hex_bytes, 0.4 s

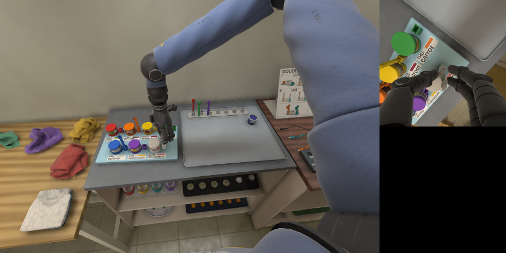R -127 616 521, -2 100 -4, 59 -2 -81, 19, tips 0 -21 176, 15 20 178, -15 20 178. Base. Head -15 46. Camera 719, 0 72 69, 100 0 0

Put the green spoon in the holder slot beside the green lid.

800800566800800800E00800800800800800800800800800800800800800800
